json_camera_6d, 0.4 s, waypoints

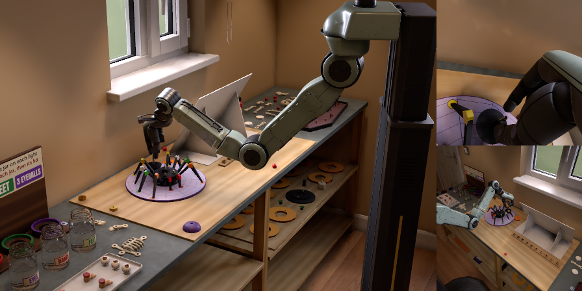R -238 24 2282, 0 93 37, -42 -34 84, 10, tips 19 35 148, 21 76 150, 8 52 89, -13 48 80. Base. Camera 979, 1 -93 -37
{"arm": {"position": [-0.238, 0.024, 2.282], "rotation": [-0.908, 0.153, -0.389, -0.418, -0.336, 0.844], "gripper": 0.010, "thumb": [0.019, 0.035, 0.148], "index": [0.021, 0.076, 0.150], "middle": [0.008, 0.052, 0.089], "ring": [-0.013, 0.048, 0.080]}, "base": [0.000, 0.000, 0.000]}

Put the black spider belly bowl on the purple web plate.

{"arm": {"position": [-0.238, 0.043, 2.290], "rotation": [-0.908, 0.153, -0.389, -0.418, -0.337, 0.844], "gripper": 0.006, "thumb": [0.019, 0.039, 0.149], "index": [0.021, 0.073, 0.150], "middle": [0.008, 0.052, 0.090], "ring": [-0.013, 0.048, 0.080]}, "base": [0.000, 0.000, 0.000]}
